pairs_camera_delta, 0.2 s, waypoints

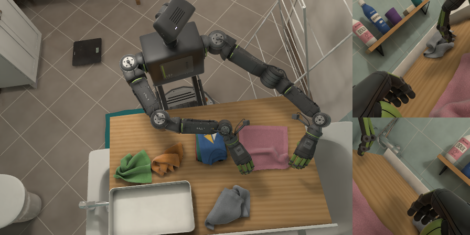R 331 223 1310, 28 62 73, 43 60 -67, 50, tips 15 14 124, 21 80 125, 4 79 125, -12 80 122, -28 82 109. L 552 194 1292, -8 63 77, 51 -64 57, 51, tips 15 -14 124, 21 -80 126, 4 -79 125, -12 -80 122, -27 -82 109. Base. Camera 2248, -11 -37 -92

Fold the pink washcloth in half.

R: position x=+0 y=-20 z=-6 rotation rx=+2.7 ry=-1.1 rz=+1.2 grip=+1 thumb thumb_x=+0 thumb_y=-1 thumb_z=+0 index index_x=+0 index_y=+0 index_z=+0 middle middle_x=+0 middle_y=-1 middle_z=+0 ring ring_x=+0 ring_y=+0 ring_z=+0 little little_x=+0 little_y=+0 little_z=+0 | L: position x=+0 y=-16 z=-7 rotation rx=+1.7 ry=-0.5 rz=-4.4 thumb thumb_x=+0 thumb_y=+0 thumb_z=+0 index index_x=+0 index_y=+0 index_z=+0 middle middle_x=+0 middle_y=-1 middle_z=+0 ring ring_x=+0 ring_y=+0 ring_z=+0 little little_x=+0 little_y=+0 little_z=+0 | base forward=+0 left=+0 turn_left=+0.0
